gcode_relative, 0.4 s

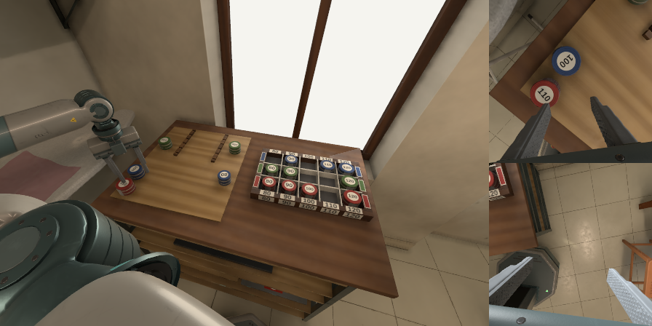R 473 -338 284, 0 0 -100, 0 -100 0, 128. L 277 635 85, 1 0 -100, 95 -32 1, 68. Base. Head 35 44. Camera 120 48 579, 59 41 -69, 57 -82 0

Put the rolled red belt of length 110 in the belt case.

T1 G91 G1 X-0.1 Y0.3 Z0.1
T2 G91 G1 X-21.0 Y19.9 Z-2.3
